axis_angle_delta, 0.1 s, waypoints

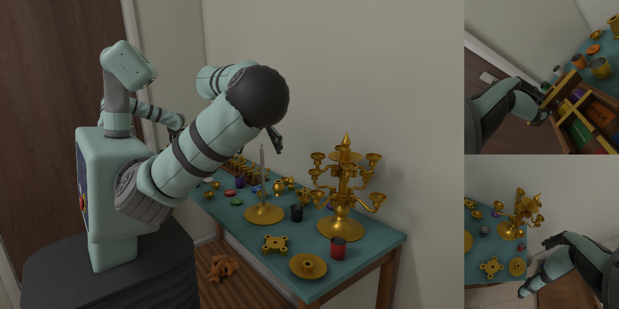R 360 -194 335, 0 -1 -100, 82 -57 1, 81, tips 13 -10 103, 18 89 104, 3 90 105. L 424 642 134, 1 19 -98, -7 -98 -19, 4, tips 13 -30 104, 18 -47 105, 3 -46 105. Base. Camera -63 -774 580, 48 81 -33, 85 -53 -6

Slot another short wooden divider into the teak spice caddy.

right position: 0.0 -0.1 0.0; rotation: 0.28 -0.10 0.95 0.9; thumb: 0.0 0.0 0.0
left position: 0.3 4.8 -1.6; rotation: 0.76 -0.23 0.61 0.9; gripper: 0.0; thumb: 0.2 -1.3 -0.5; index: -0.1 0.7 -0.3; middle: 0.0 0.6 -0.3
base: 0.0 0.0 0.0
